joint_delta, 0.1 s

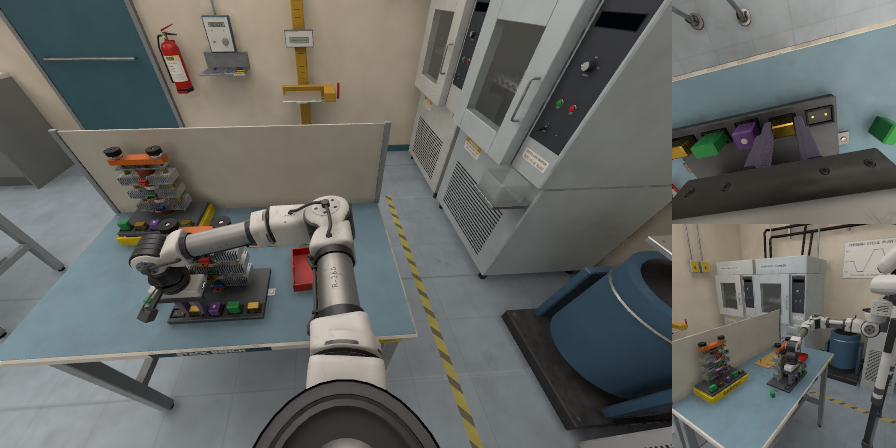R joints -3 88 -99 103 -94 81 -83, 533 406 35, 0 1 -100, -16 99 1, 29. Torso joints 669. Base. Camera 252 8 645, 72 7 -69, 9 -100 0

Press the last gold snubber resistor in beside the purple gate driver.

R500501500502500500502515 B500500500
